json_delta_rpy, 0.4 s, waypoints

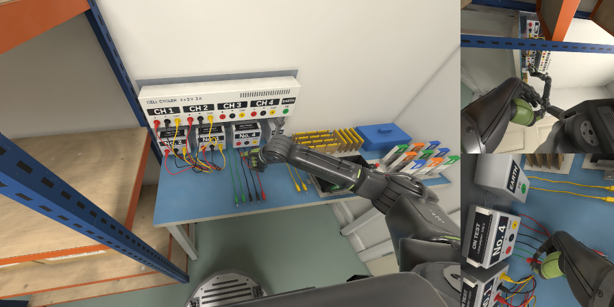R 535 -137 82, 55 68 -49, 9 -63 -77, 0, tips 15 37 124, 16 57 125, 6 45 62, -10 43 56, -22 42 51. L 70 212 48, -6 -75 66, -96 22 15, 10, tips 15 -34 125, 21 -59 126, 4 -59 126, -13 -60 122, -28 -62 109. Base. Head -9 49. Camera 97 -12 611, 65 -10 -75, -15 -99 0

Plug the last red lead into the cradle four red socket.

{"right": {"position": {"x": 34.9, "y": 4.9, "z": -5.4}, "rotation": {"roll": 3.4, "pitch": 0.6, "yaw": -8.6}, "thumb": {"thumb_x": 2.2, "thumb_y": 8.3, "thumb_z": -2.4}, "index": {"index_x": 0.7, "index_y": -9.1, "index_z": -3.0}, "middle": {"middle_x": -0.1, "middle_y": 0.1, "middle_z": 0.0}, "ring": {"ring_x": 0.0, "ring_y": 0.1, "ring_z": 0.3}, "little": {"little_x": 0.4, "little_y": 0.0, "little_z": 0.1}}, "left": {"position": {"x": 0.1, "y": 0.3, "z": -0.2}, "thumb": {"thumb_x": 0.1, "thumb_y": 0.0, "thumb_z": 0.0}, "middle": {"middle_x": 0.0, "middle_y": 0.1, "middle_z": 0.0}, "ring": {"ring_x": 0.0, "ring_y": 0.1, "ring_z": 0.0}, "little": {"little_x": 0.1, "little_y": 0.4, "little_z": 0.0}}}
